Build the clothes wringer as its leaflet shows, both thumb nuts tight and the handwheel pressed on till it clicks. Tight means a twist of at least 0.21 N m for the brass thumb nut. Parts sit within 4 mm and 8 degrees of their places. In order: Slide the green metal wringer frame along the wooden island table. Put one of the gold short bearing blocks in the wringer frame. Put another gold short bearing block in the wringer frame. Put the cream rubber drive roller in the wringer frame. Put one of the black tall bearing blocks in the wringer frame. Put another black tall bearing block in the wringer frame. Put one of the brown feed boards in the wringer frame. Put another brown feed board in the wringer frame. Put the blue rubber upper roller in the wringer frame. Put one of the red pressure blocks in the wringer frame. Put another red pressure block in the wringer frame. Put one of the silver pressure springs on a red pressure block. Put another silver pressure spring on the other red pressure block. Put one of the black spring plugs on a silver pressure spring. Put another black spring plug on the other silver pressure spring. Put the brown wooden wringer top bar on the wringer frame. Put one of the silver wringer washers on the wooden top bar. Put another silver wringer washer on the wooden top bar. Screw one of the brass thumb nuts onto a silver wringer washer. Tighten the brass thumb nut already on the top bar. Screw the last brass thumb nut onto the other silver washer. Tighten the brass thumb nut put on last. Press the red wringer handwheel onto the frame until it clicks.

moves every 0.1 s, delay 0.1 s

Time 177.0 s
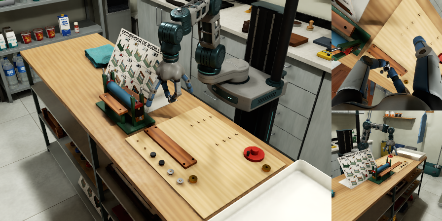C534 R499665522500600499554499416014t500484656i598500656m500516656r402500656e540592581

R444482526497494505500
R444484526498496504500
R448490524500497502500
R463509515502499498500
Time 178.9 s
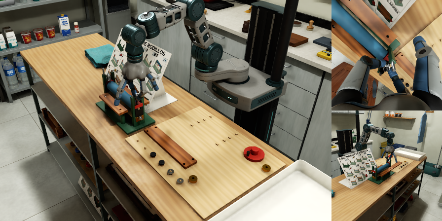C534 R467675536500600500561500421014t500484656i598500656m500516656r402500656e521597582

R500505500
R500505500
R500505500
R500504500
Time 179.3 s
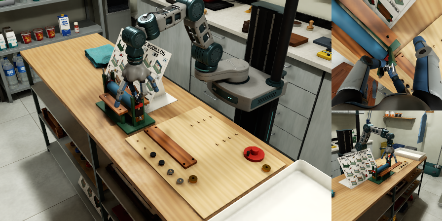C534 R467677536500600500561500421014t500484656i598500656m500516656r402500656e521598582

R500505500
R500504500
hold
R500500500
hold
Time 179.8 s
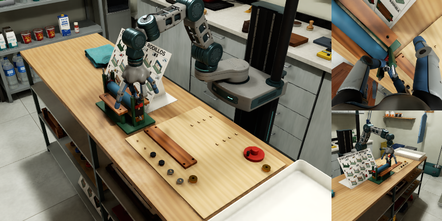C534 R467678536500600500561500421014t500484656i598500656m500516656r402500656e521598582

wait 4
Rt500504498m500493497
Rt500501499m500498499
Rt500499500m500501500
Rt500497500m500504500
Rt500495500i502500499m500506500r498500499
Rt500490500i513500493m500510500r486500492
Rt500492501i518500489m500508501r483500490
Ri517500489r483500489
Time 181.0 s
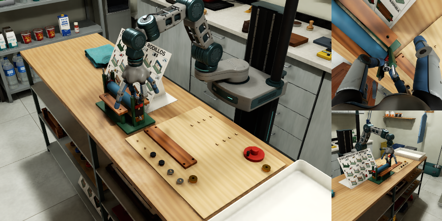C534 R467678536500600500561500421027t500477656i601500654m500523657r399500654e521598582

R500497500i514500489r487500490
R500486500t500499500i510500492r490500492
R500473500i505500496m500501500
R500464500i502500498r496500497
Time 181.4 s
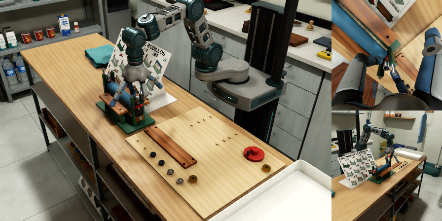C534 R467676536500600500561500421037t500472657i620500641m500528657r380500642e521598582

R502463495499501501500i502500498
R508475478497504504500i502500499
R514492460496510505500i501500500
R517514451498518501500i501500500
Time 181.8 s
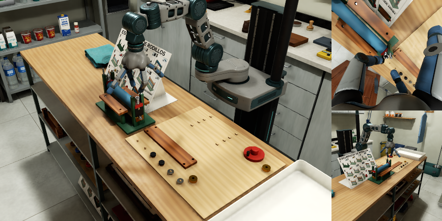C534 R468662532497600497559500419038t500472657i623500638m500528657r376500638e524596582

R516530451500526497500
R514538453502531496500
R515540456502533496500
R515540458501534498500
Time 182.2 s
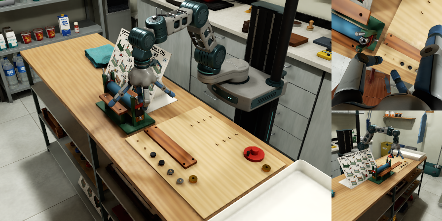C534 R475672512498600499527499404038t500472657i624500638m500528657r376500638e524601567

R513537462500536499500
R512534464499536500500
R511533466499534501500
R510531470499525501500
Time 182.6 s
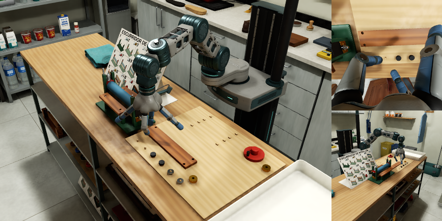C534 R482688495500600501475501403038t500472657i624500638m500528657r376500638e524610551

R508528475499516500500
R504521485
R501514494499502500500
R500506499
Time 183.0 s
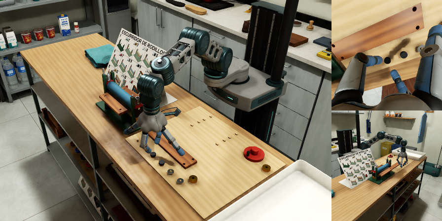C534 R485700484500600501450501413038t500472657i624500638m500528657r376500638e525618542

R500502500
hold
hold
hold
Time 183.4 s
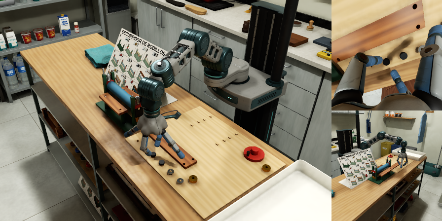C534 R485702484500600500450500413038t500472657i624500638m500528657r376500638e524619542

R500509501
R500517501
R500517500
R500512500
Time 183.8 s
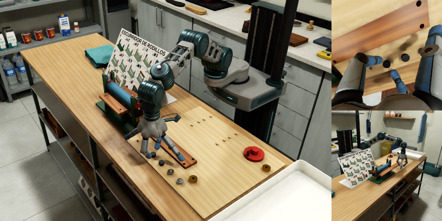C534 R485706484500600500450500413038t500472657i624500638m500528657r376500638e524620542

R500506500500500501500
R500502500
hold
hold
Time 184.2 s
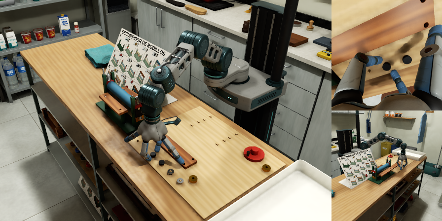C534 R485709484499600500450500413038t500472657i624500638m500528657r376500638e524621541

Rt500505500m500494500
Rt500502500m500498500
Rt500504499i498500501m500493498r501500501
Rt500504500i499500500m500495500r500500499
Ri500500499
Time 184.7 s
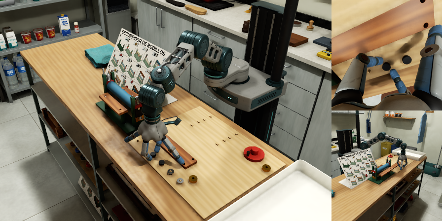C534 R485709484499600500450500413031t500475657i624500638m500525657r376500639e524621541

Rt500503501i501500499m500497501r499500499
Rt500504500m500496500
Rt500502499m500497499
Rt500506497i499500502m500491496r504500504
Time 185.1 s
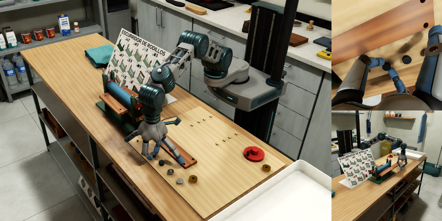C534 R485709484499600500450500413022t500479658i624500638m500520657r376500638e524621541

Rt500509496i496500504m500486493r507500506
Rt500509496i493500506m500485493
Ri493500506r507500505
Ri493500505m500486493r507500505
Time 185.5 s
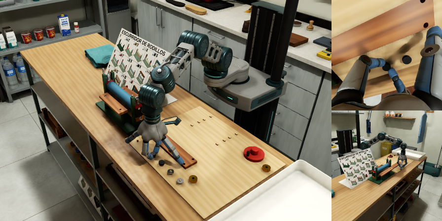C534 R485709484499600500450500413018t500481657i621500641m500518657r381500643e524621541

Ri493500505r507500505
Ri493500505r507500505
R500498501i493500505r507500505
R499486502i493500505r507500504
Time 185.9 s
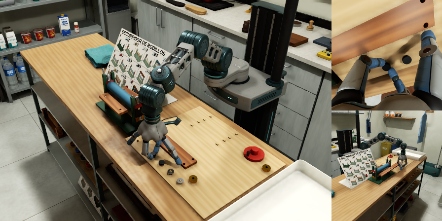C534 R485709484499600500450500413018t500481657i612500648m500518657r389500648e524621541

R497472506500498500500i493500504r507500504
R490460519500492500500i494500503r506500503
R483455531500485500500i496500502r506500503
R478452540500479500500i495500502r505500502
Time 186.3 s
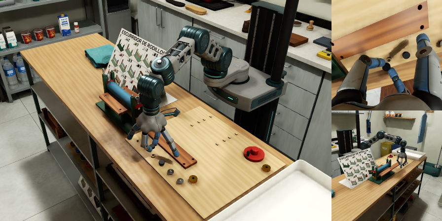C534 R483698488499600500455499411018t500481657i604500653m500518657r397500653e524615545

R477452542500475500500i495500502r504500502
R477453544499475502500
R476455545498477504500
R475459548498480505500
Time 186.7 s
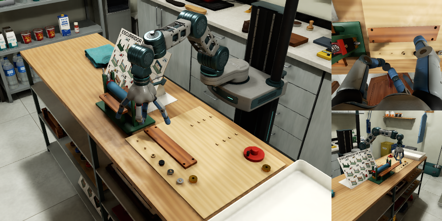C534 R474678505498600498487497401018t500481657i598500655m500518657r402500656e523605560

R473465551499482505500
R471475555500484505500
R469485558501484504500
R468493559502484503500
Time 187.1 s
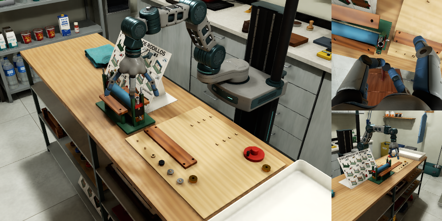C534 R462663526491599493515495401018t500481657i598500655m500518657r403500656e523598577

R467498559503484502500
R468500559504484502500
R468500559504483502500
R468500559504483502500
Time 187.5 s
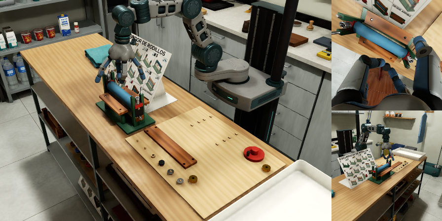C534 R448661552489599494538499408018t500481657i598500655m500518657r403500656e518597590

R468501559503485502500
R469502556503488498500
R471504551504492493500
R480516533503496492500
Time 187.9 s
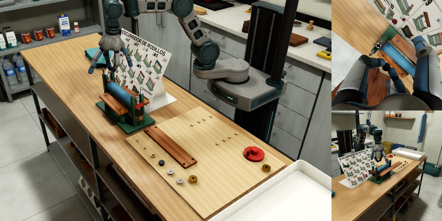C534 R434661576490599497558503419018t500481657i598500655m500518657r403500656e510600600

R491527514502499493500
R498523503
R500514499501501499500
R501506499
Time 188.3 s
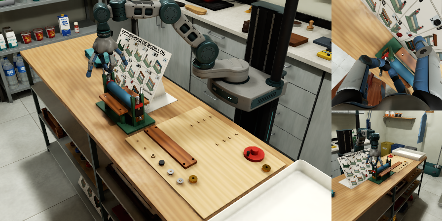C534 R429670586500600500561500421018t500481657i598500655m500518657r403500656e500607602

R500502500
hold
R500500500
hold
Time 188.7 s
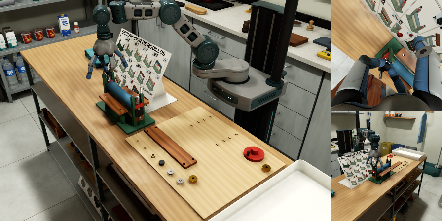C534 R429672586500600500561500421018t500481657i598500655m500518657r403500656e500607601

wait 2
R500501499
hold
R501502500
R501503500
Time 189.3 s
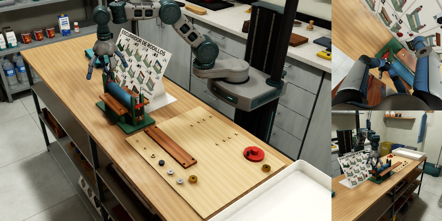C534 R429672585500600500561500421018t500481657i598500655m500518657r403500656e500607601

R500503500
R500503500
R500504500
R500504500
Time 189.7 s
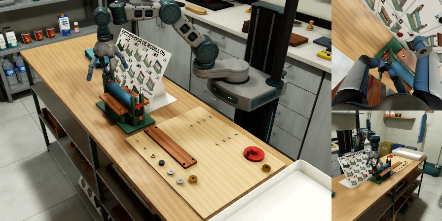C534 R429673585500600500561500421018t500481657i598500655m500518657r403500656e500607601

R500503500
R500503500
hold
hold
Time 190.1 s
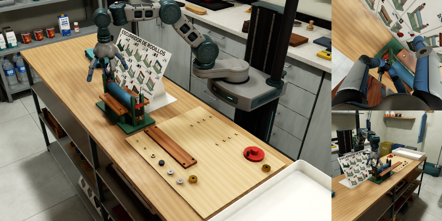C534 R429675585500600500561500421018t500481657i598500655m500518657r403500656e500607601

R500502500t500506498m500489495
Rt500502499m500496498
Rt500499500m500501500
Rt500497500m500503500
Rt500495500m500505500
Rt500491500i512500494m500510500r487500493
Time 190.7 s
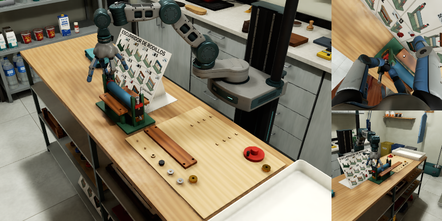C534 R429675585500600500561500421023t500479657i598500655m500520657r403500656e500607601

Rt500494500i518500489m500508500r482500490
Ri515500491m500505501r479500487
R500497500i513500491
R500485500t500500501i509500493r492500494
